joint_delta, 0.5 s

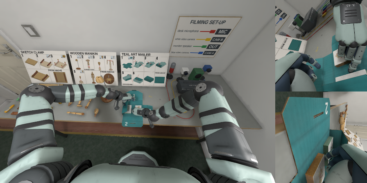R joints 98 11 31 109 -17 35 -126, 465 21 8, 64 2 -77, -2 100 1, 49, tips 7 -3 104, 9 81 105, 5 36 62, -8 34 54. L joints 97 41 58 102 21 1 -90, 503 90 57, 4 -7 -100, -51 85 -8, 42, tips 12 -2 99, 13 -77 99, 5 -37 62, -8 -34 56. Torso joints 733. Base. Camera 128 5 665, 63 3 -78, 5 -100 0

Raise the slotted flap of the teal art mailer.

R493496498489507494505499t506501501i503499501m500500500r500500500 L510396504428618482569499t500500500m500500500r500500500 B500500500
